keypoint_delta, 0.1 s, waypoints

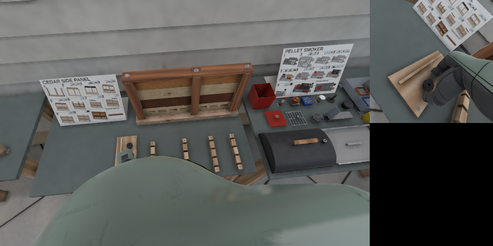R -313 974 296, 1 100 0, -45 0 89, 25, tips 20 25 149, 20 87 150, 8 52 90, -13 48 80. Base. Head -24 60. Camera 1688, 0 87 50, 100 0 0

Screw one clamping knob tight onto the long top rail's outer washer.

R500505500502501496498501504t500500500i500500500m500500501r500500501 B500500499 E503500
